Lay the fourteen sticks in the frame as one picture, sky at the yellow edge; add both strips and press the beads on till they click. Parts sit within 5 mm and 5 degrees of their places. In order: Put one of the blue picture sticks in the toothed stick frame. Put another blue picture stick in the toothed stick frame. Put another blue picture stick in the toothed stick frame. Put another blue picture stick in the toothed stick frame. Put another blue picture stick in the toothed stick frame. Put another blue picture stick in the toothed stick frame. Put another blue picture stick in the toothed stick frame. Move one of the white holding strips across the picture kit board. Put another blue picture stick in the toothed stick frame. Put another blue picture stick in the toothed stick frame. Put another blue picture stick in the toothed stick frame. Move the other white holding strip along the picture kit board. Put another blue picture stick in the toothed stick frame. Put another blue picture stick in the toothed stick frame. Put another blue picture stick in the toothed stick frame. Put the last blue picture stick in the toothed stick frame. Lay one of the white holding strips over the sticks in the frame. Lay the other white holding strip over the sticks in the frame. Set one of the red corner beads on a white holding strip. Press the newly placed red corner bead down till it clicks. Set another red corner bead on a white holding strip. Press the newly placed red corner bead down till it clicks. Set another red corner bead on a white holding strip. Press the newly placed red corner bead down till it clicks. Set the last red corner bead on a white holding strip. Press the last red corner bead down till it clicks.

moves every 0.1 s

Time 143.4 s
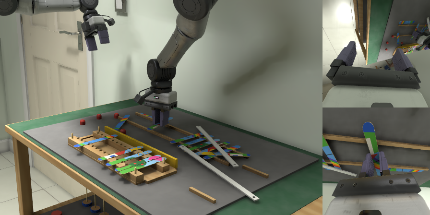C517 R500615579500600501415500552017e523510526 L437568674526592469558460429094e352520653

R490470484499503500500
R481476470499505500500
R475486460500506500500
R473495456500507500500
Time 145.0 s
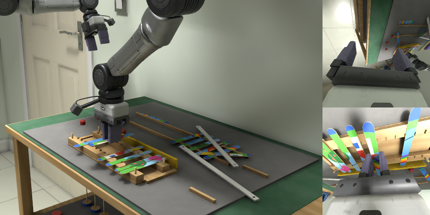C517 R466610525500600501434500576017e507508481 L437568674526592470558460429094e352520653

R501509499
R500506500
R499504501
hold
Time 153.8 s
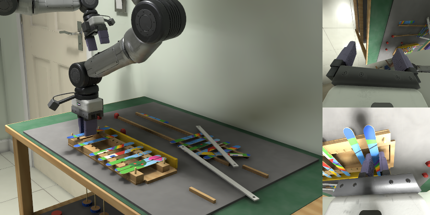C517 R446613547500600500434500575017e498524501 L437568674526592470558460429094e352520653

R500503500
R501506500
R500506500500501500500
R500506500
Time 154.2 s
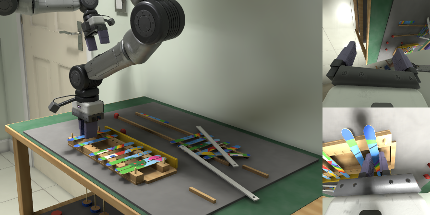C517 R446616547500600500435500576017e498525502 L437568674526592470558460429094e352520653

R500504500
R500503500
hold
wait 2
R500500500500500500510
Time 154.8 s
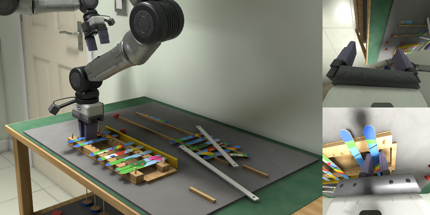C517 R446617547500600500435500576017e497525502 L437568674526592470558460429094e352520653

R500500500500500500506
hold
hold
hold
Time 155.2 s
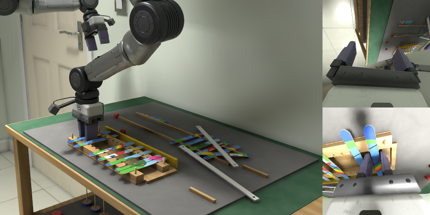C517 R446617547500600500435500576023e497525502 L437568674526592470558460429094e352520653

hold
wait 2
R500492500
R502485500500501500500
R511479499500506500500
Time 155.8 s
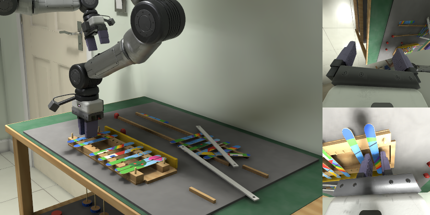C517 R446613547500600500435500576023e498524501 L437568674526592470558460429094e352520653

R522478497500513500511
R537483495500522500500
R548490494500529500500
R553494494500532500500
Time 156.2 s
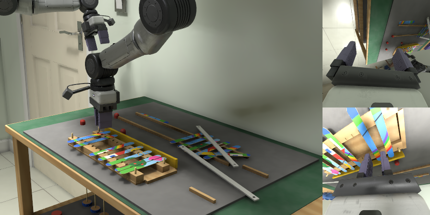C517 R458607545500600500455500590023e504516491 L437568674526592469558460429094e352520653

R555496494500533500500
R554497494500533500500
R554497494500533500500
R554496494500533500500
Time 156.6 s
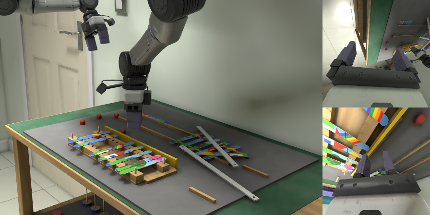C517 R481605543500600500503500600034e508508482 L437568674526592469558460429094e352520653

R555496494500533499500
R555497493500533499500
R554497493500533500500
R554496494500533500500
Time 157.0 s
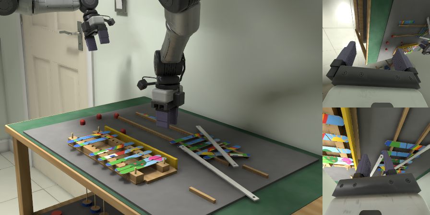C517 R505603540500600500551500586034e511502479 L437568674526592469558460429094e352520653

R554496494500532500500
R554497494500532500500
R552498494500532500500e509496506
R548501495500529499500
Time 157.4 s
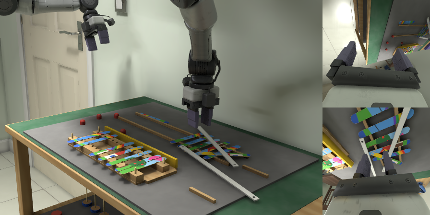C517 R531602537499600500589501546034e514500479 L437568674526592470558460429094e352520653

R540504496500524499500
R524509497500515500500
R511512498500507500500
R503511500
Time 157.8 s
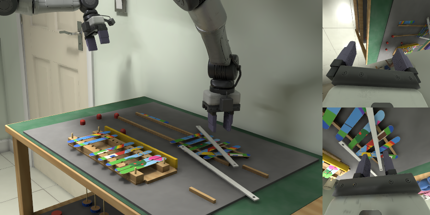C517 R543604535500600500597500523034e515502484 L437568674526592470558460429094e352520653

R500508500
R500504500
hold
hold
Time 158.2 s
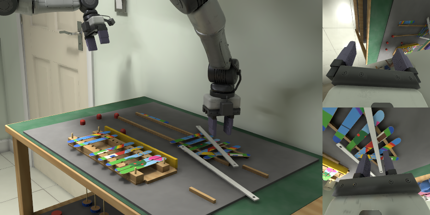C517 R543607535500600500597500522034e515503485 L437568674526592470558460429094e352520653

R498505506500500500487
R497512513499500500500
R495518519
R495520520
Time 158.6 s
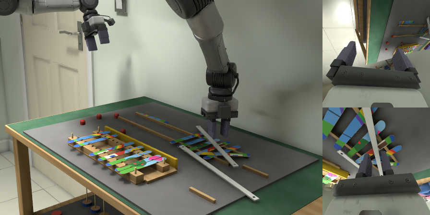C517 R542612540500600499597500522022e514507490 L437568674526592470558460429094e352520653

R496518513
R498514506
R500510501
R500506500499500500500
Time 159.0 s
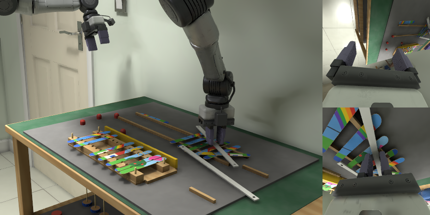C517 R541618544500600499597500522021e513512496 L437568674526592470558460429094e352520653

R500503500
hold
hold
R500500500500500500491
hold
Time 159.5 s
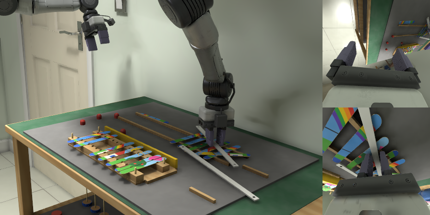C517 R541619544500600498597501523021e513512497 L437568674526592470558460429094e352520653

hold
hold
hold
hold
hold
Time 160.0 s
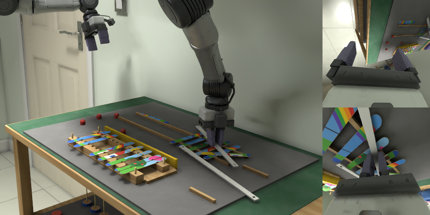C517 R541619544500600498597501523013e513512497 L437568674526592470558460429094e352520653

hold
R500493500
R500485500
R500476500501500500500
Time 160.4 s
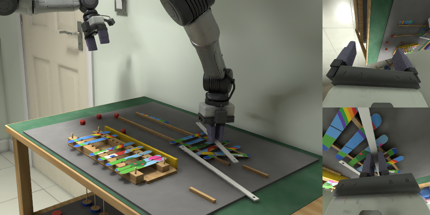C517 R541615544500600498597501523013e514511495 L437568674526592469558460429094e352520653

R495470500501498500500
R479473499501495500500
R462480497501492500500
R450490496500490500500e493493480
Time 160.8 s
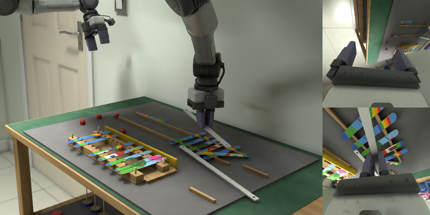C517 R530604543500600500595500531013e513505485 L437568674526592469558460429094e352520653

R448497497500489500500
R448501498500489501500
R448505497500489501500
R455515497500490500500
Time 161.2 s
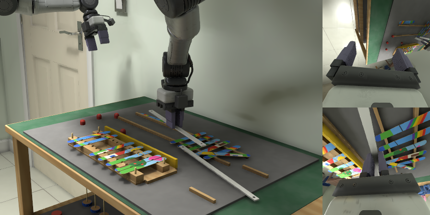C517 R508605542500600500589500546013e509505480 L437568674526592469558460429094e352520653

R464524498500492500500
R479527499500495500500
R492526500
R499521500
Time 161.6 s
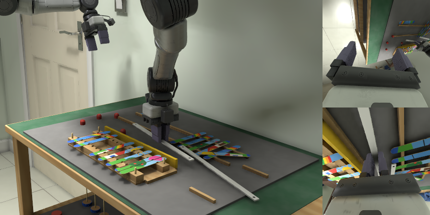C517 R500617541500600500586500551013e503512483 L437568674526592470558460429094e352520653

R500515500
R500510499
R501508499
R500506500
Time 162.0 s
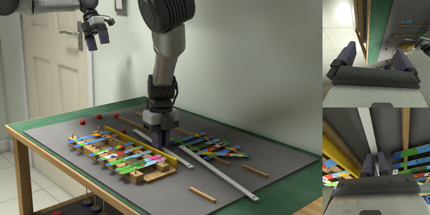C517 R500621541500600500586500551013e502515486 L437568674526592470558460429094e352520653

R500504501
hold
hold
R500500500500500500507
hold
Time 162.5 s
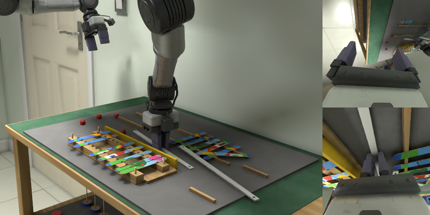C517 R500622541500600500586500551013e502515487 L437568674526592470558460429094e352520653

hold
hold
hold
hold
R500493499
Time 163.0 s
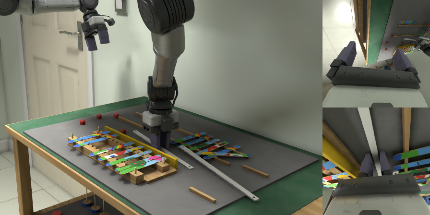C517 R500622541500600500586500551020e502515487 L437568674526592470558460429094e352520653

R501484499
R504473499500498500500
R510468498500495500513
R526471493500487500500
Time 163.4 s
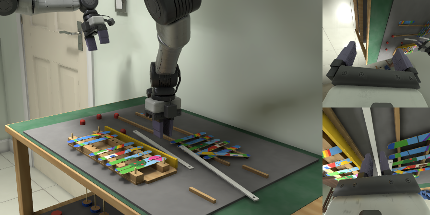C517 R503610541500600500583500556020e505510481 L437568674526592469558460429094e352520653

R542478488500480500500
R551486486500476500500
R553492485500474501500
R553494485500473501500
